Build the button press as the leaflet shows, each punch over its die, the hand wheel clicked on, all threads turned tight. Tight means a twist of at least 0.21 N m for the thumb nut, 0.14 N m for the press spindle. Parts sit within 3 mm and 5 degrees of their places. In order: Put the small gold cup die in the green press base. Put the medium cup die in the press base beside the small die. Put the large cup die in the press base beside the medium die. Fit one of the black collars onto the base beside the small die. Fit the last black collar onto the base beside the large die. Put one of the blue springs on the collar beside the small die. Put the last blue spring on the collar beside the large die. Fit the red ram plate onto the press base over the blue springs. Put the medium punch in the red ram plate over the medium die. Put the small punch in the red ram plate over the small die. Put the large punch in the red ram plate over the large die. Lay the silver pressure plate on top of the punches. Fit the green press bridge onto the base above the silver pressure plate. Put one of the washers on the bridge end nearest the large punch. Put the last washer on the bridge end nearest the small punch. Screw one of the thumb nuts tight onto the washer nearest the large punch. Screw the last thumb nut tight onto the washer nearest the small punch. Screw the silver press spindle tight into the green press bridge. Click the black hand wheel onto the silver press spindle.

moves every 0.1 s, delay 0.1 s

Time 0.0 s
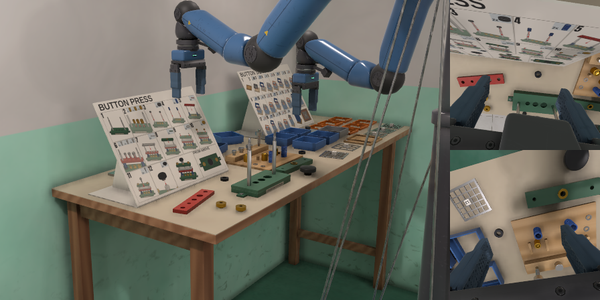C515 R567587705500600500438500422094e618550647 L473564649500600500562500579094e524529593

hold
R498502501500501500500 L499502496
R496506502499503499460 L498505490
R490512505498507498460 L495511479501500501500
R484520508498511497460 L492517466
R478528511497515497500 L490520456
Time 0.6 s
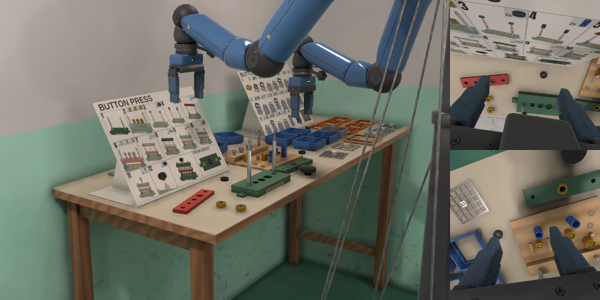C515 R564591707502600498432500427059e616550649 L471568642499600501562500578094e525532589

R473534513496518497500 L490521450
R472535513495518497500 L490522447
R474532513495517497500 L490522447499500499500
R479526511496515498500 L491521448
R483520509498512499500 L491521449
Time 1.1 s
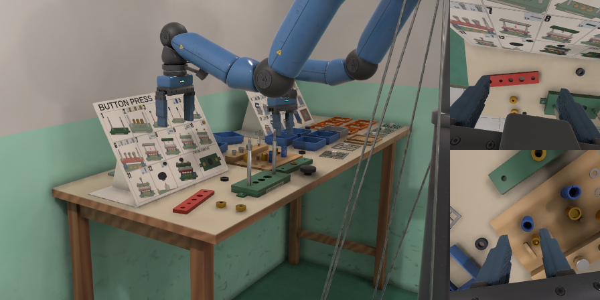C515 R550609713507599487412500452040e602542663 L466580614500600501562499578094e529541572

R488514506499508499500 L492519455
R493508503499505500500 L494515463
R497504501 L495510474
L497506484
R500500500500500500500 L499503492
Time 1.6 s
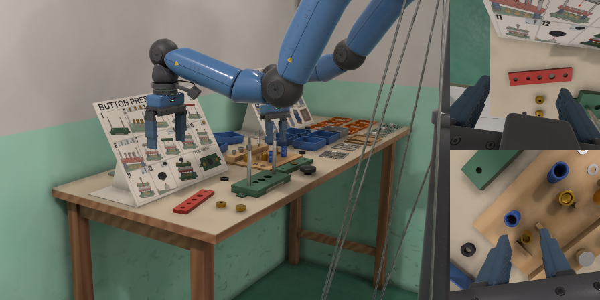C515 R545615716507599484407500463040e595535670 L462589594500600501562499578094e533546562

R500500500 L500501497
hold
R500500500
hold
R500503500
R500508500
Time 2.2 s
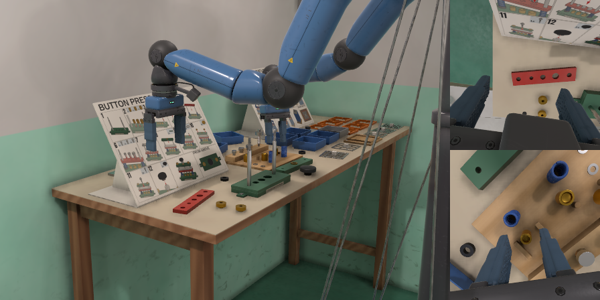C515 R545616716507599484407500463040e595535670 L462589592500600500562500579094e534546561

R500512500
R500515501
R500513501
R500508500500501500468
R500504500
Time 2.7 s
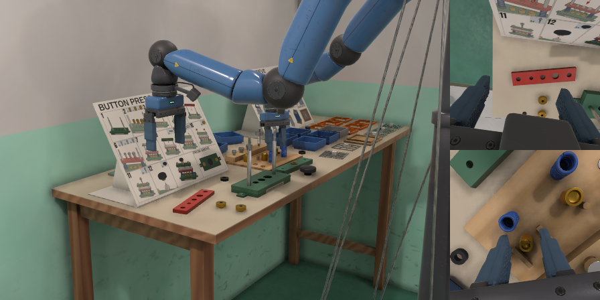C515 R545622716507598484407500463040e592532673 L462589592500600500562500579094e534546561

hold
hold
hold
hold
hold
R500495499
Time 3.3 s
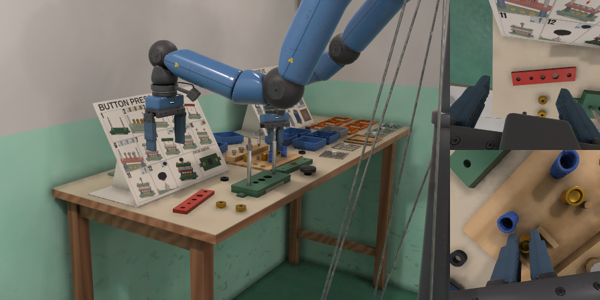C515 R545623716507598484407500463017e591531674 L462589592500600500562500579094e534546561

R499489498
R497484494500503500500
R493479489500507500500
R489477477500511500500
R485477465500516500500
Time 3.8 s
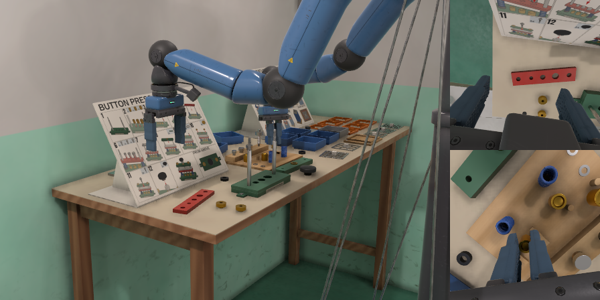C515 R542615712505599484404500470017e594536669 L462589592500600500562500579094e534546561

R483481454499518500500
R482485448499519500500
R483489446500519500500
R483491444499519500500
R484492444499518500500
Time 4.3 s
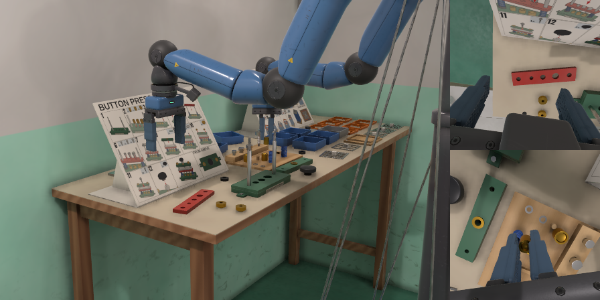C515 R533606685499599484400500505017e600544653 L462589592500600500562500579094e534546561

R484493445499518501500
R484494445499518501500
R485495444500518500500
R486498444500518500500
R487502444499519500500
